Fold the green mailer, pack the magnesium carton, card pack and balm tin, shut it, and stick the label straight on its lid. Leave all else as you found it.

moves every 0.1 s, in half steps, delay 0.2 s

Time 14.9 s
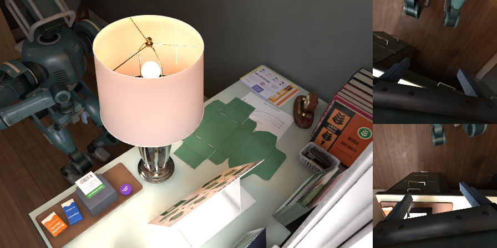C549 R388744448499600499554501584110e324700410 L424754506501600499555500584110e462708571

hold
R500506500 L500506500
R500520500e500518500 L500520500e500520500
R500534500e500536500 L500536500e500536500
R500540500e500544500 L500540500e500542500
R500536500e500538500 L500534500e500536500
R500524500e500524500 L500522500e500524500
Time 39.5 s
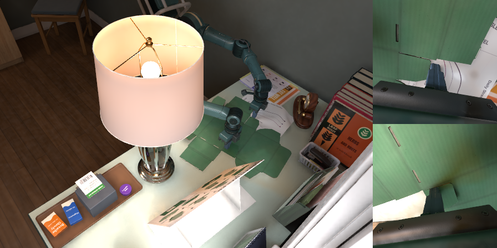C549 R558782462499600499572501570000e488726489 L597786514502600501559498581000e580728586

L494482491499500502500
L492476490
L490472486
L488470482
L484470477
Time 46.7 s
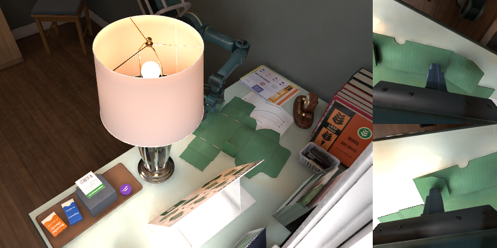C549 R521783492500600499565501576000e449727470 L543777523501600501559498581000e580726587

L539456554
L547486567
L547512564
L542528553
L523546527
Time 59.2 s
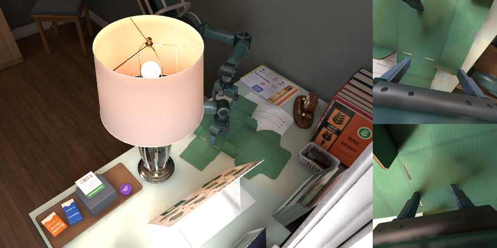C549 R547784476501600500560500580071e471728477 L550768519506600496420507559108e581719589

L500566500502498501500
L509548494
L518524488
L523504484
L520488484
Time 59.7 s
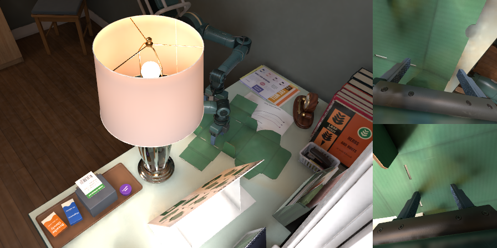C549 R547784476501600500560500580071e471728478 L547783521506600496419507558108e581726589

L520478484
L524474482
L526476479
L530484476500498500500
L532492476502498504500
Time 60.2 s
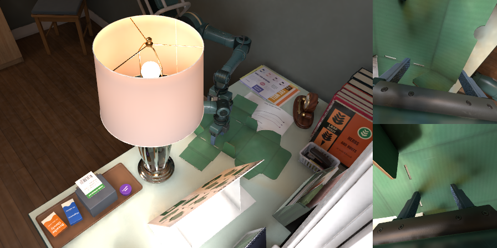C549 R547784476501600499560500580071e471728478 L551777518505600497420506559110e581723588

L535500475504498505500
L535510475504500505500
L534522477505500508500
L536538478506498509500
L525546483506498506500
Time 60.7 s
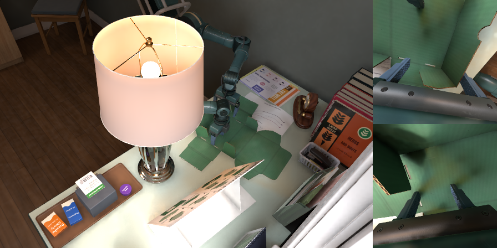C549 R547784475501600499560500580071e471728478 L558776512498600501420498560109e579724584

L511536490
L504528498500500500500
L501530498
L497534501
R496526502 L493542503502500501496
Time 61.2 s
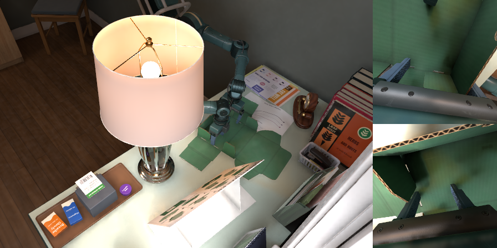C549 R547784475501600499560500580071e471728478 L561784511495600504420494559108e577728583

R496484502 L494544506
R498438499503500502503 L493542507507500507495
R508410484500518500500
R513424473500536500503
R515452467502544501500
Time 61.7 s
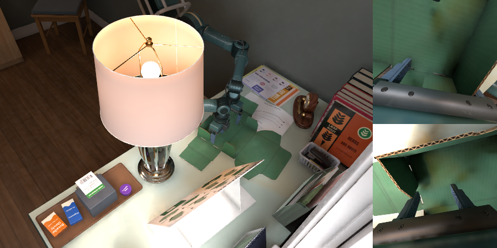C549 R547772475500600500564500576074e472722478 L561785510499600500419500559104e578728584

R513472461502550501503
R515482459500552500500
R516484458500552500500
R515486462500550500500
R514490464500550500505
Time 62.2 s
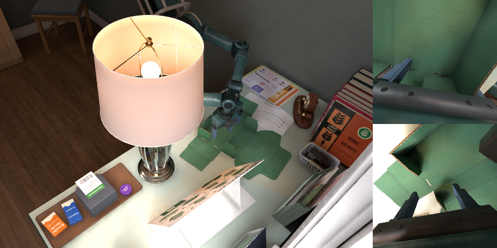C549 R550762465500600501592500539080e478717482 L561785510500600500419500559104e578728584

R514496468499552502500
R512502474499552502500
R511508479500552500500
R510512480500550500505
R510514480499550502500
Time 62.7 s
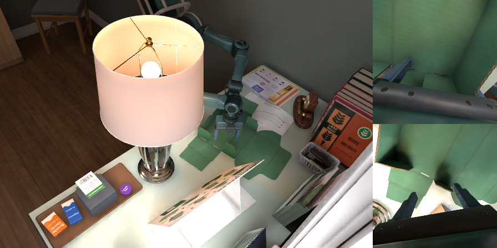C549 R553760458500600500600500494085e485716488 L561785510500600500419500559104e578728584

R510514480499550502500
R508512484500548500500e547502549
R505510489500536500500e534502539
R504506493500518500500e514502519
R502506497500504500503
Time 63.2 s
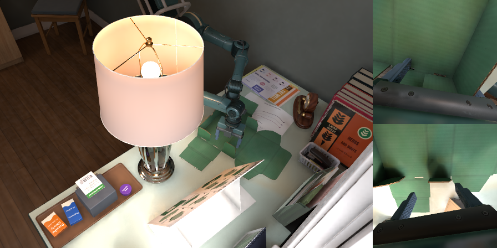C549 R555763454500600501586500449090e496717498 L561785510500600500419500559104e578728584

hold
hold
hold
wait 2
R503514492498504499506e469508463
R503526492496510495513e438514431
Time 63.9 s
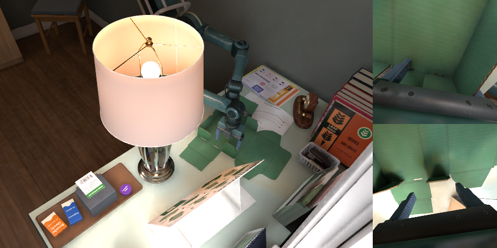C549 R555763454500600500584500446093e496717499 L561785510500600500419500559104e578728584

R500528493494512494500e438512441
R498536496496510495500
R498558499499506497500
R496576502
R491554506502502501500
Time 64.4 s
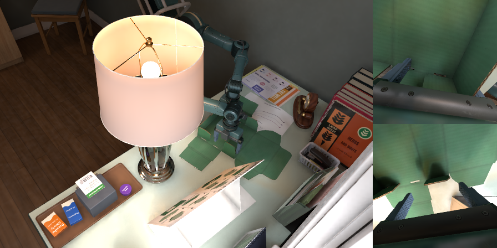C549 R554772453504600496579495439106e484721486 L561785510500600500419500559104e578728584

R488518507
R490492508502500501500
R491480506502498504494
R492474505504500505500
R491472506505500503490
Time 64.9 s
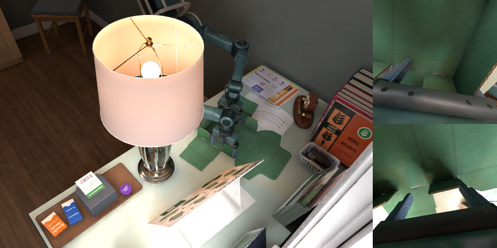C549 R551776455503600497579496439104e479723482 L561785510500600499419500559104e578728584

R490472508503500502500
R489474510502500504492
R488478511502500504500
R486484510
R491494506
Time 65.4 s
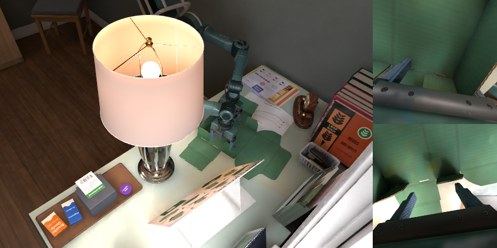C549 R547767458500600499579500438086e476719480 L561785510500600499419500559104e578728584

R499500502
hold
hold
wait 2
R505506496
R505508496
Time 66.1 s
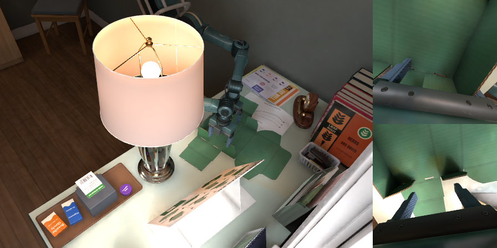C549 R546766459500600500579500438086e474718479 L561785510500600499419500559104e578728584

hold
hold
R526510479498500496517
R548520462494500491520
R547536471494500494500
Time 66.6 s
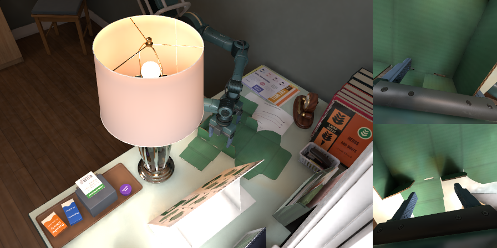C549 R547766458500600499579499439086e477719481 L561785510500600500419500559104e578728584

R534548484495500497500
R524550496498500499500
R513546506
R505530508
R498516506502500501500
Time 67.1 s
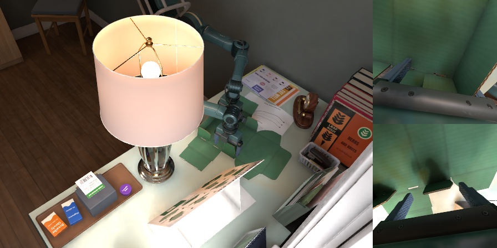C549 R556777455505600496579494438106e485724487 L561785510500600499419500559104e578728584

R495506508
R490500508502500504497
R491488506
R490480508503500502496
R489476510504500505500
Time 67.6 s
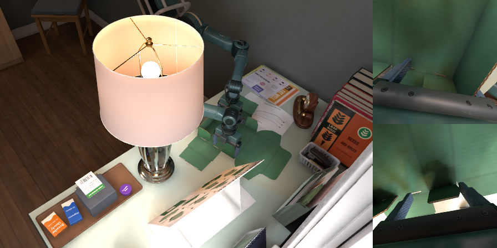C549 R555778457503600497579495438104e482724485 L561785510500600499419500559104e578728584

R489476510506500506492
R486474510506500506500
R482476512506500506491 L491538506511498512500
R483478515
R483484515
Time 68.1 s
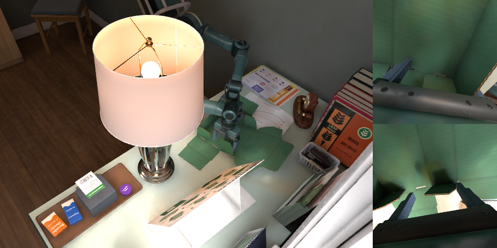C549 R552770459501600499579498438091e480720483 L561785510500600500420500560104e578728584

R489492510
hold
R500506500
hold
R497504501503500502491
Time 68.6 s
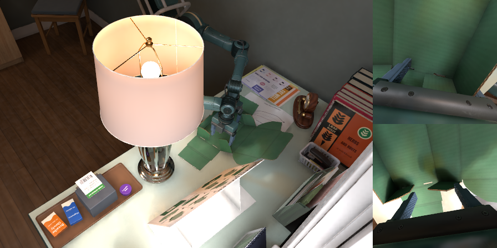C549 R549766462500600499579499438087e476719481 L561785510500600500420500560104e578728584

R490498508504500505500
R480494516506500509486
R474496521508500510500
R471500522508500510495
R471506522
R471514522503500502495
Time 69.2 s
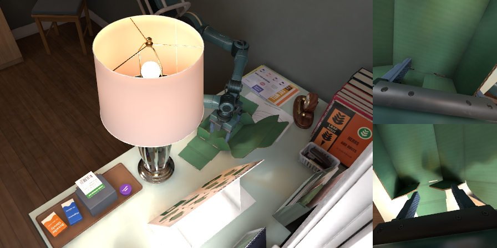C549 R544763465496600502579504438070e473717479 L561785510500600500420500560104e578728584

R474520519
R479524515500500500496
R484530513498500496500
R486534510496500495500
R491538506499500497500
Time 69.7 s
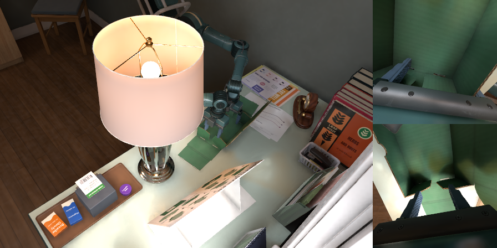C549 R537765471499600501579501438061e463719474 L561785510500600500420500560104e578728584

R494540501
R497538501
hold
hold
L491484506
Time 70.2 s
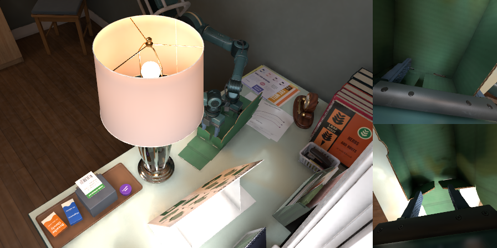C549 R536767472502600499579498438059e460720473 L561785510500600499420500559104e578728584

L491430506
L497384501505500510500
L501380506503506507487
L524418525499524502500
L544448543493542500477
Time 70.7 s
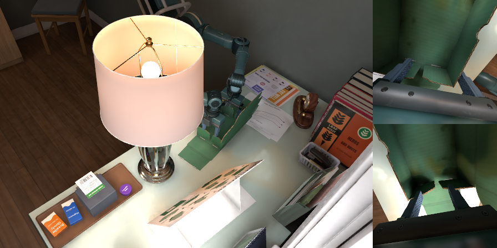C549 R536767472502600500579498438060e460720473 L561768512496600504420494560102e578719583

L555488558492552502500
L558502557490556501481
L558510554491554499500
L555510550493554500482
L551510543493556500500e519504562
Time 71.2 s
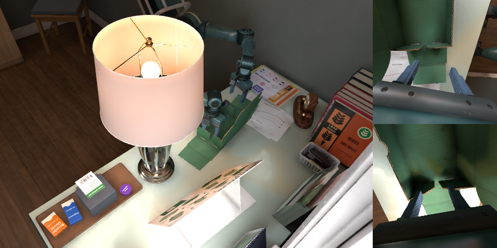C549 R536767472502600499579498438059e460720473 L575759527496600497457501590061e587718602

L545512534491556499482
L541512525492554497500
L542514520491556499482
L540516519491556499500
L540516519491554499483
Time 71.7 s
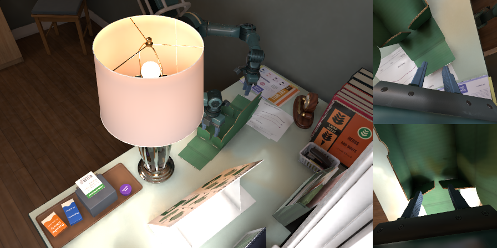C549 R536767472502600499579498438059e460720473 L586761536495600492504508600030e591721615

L538516518491556499500
L537520517491554499487
L532546514494544498500
L525568509496534499500
L514550504498518499500
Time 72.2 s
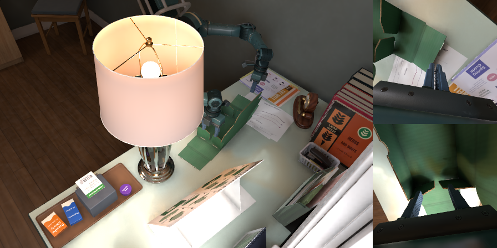C549 R536767472502600499579498438059e460720473 L596766541490599487553516583000e592725623

hold
L499504497500500500500
hold
L502502497500500500500
R497538498503500507500
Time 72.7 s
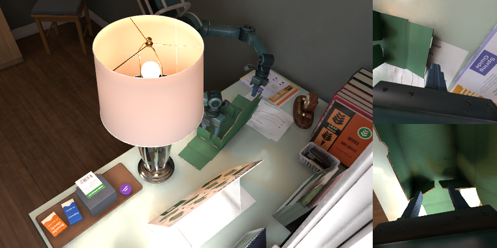C549 R536767472502600499579498438059e460720473 L598774543489599487562517576000e592728624

R496538499506500509500
R493538500506500509500
R493540500506500509500
hold
hold
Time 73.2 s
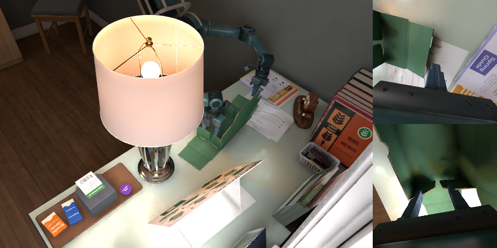C549 R535767473499600502579502438059e461720473 L599774543489599486562517576000e592728624

L501544496
L499578494
L497558491
L491514485499500502510
L483482475491500506508
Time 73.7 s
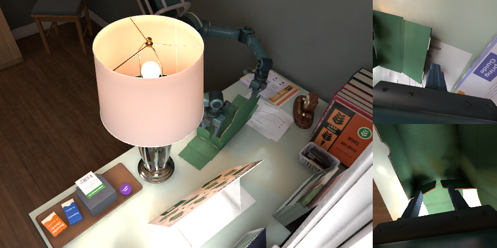C549 R535767473497600503579504438058e462720473 L598784542489598487562517576000e592732623

L477466466485500512515
L474456464480500516500
L470456459479500517534
L470458459483500515500
L471460460486500515531
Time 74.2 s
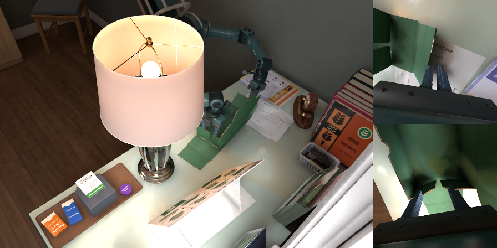C549 R535767473497600503579504438059e462720473 L593776535480595474560532573019e592732623

L469472456482500517500e499498490
L465486451475500520519e498512499
L465494448471500522500
L463500447474500521497
L462502444479500517500
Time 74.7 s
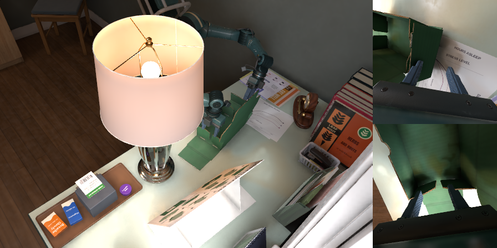C549 R535767473497600503579504438058e462720473 L582767523463581455551558563061e591734621

L461502446485500512493
L465500451493500507500
L469502456499500502500
L473506461506500494500
L479512467514500490500
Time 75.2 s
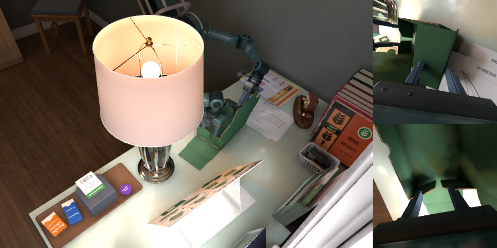C549 R535767473497600503579504439059e462720473 L572766511455571446545570555050e590739613

L485520476521500485500
L491524485525500480500
L493528488524500482500
L495534490520500484497
L495538492515500488500
